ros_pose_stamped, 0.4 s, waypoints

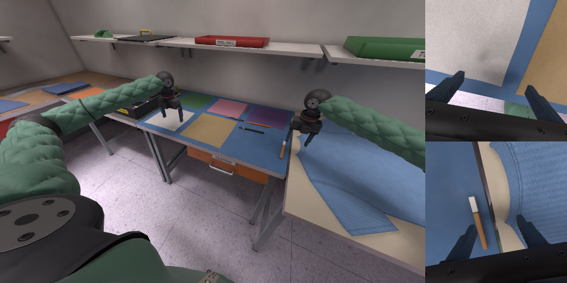R 773 -121 822, 0 0 -100, -1 -100 0, 72. L 701 545 830, 0 0 -100, 0 -100 0, 110. Base. Camera 139 37 1268, 69 31 -66, 41 -91 0
right_pose: {position: {x: 0.7730, y: -0.1209, z: 0.8215}, orientation: {x: 1.000, y: -0.007, z: -0.001, w: 0.001}}
right_gripper: {position: 0.0718}
left_pose: {position: {x: 0.7007, y: 0.5448, z: 0.8305}, orientation: {x: 1.000, y: 0.000, z: -0.001, w: 0.001}}
left_gripper: {position: 0.1100}
base: {forward: 0.0000, left: 0.0000, turn_left: 0.000}

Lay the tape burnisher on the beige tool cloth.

right_pose: {position: {x: 0.7582, y: -0.0818, z: 0.8040}, orientation: {x: 0.999, y: -0.034, z: 0.002, w: 0.000}}
right_gripper: {position: 0.0398}
left_pose: {position: {x: 0.7006, y: 0.5453, z: 0.8301}, orientation: {x: 1.000, y: 0.000, z: -0.001, w: 0.000}}
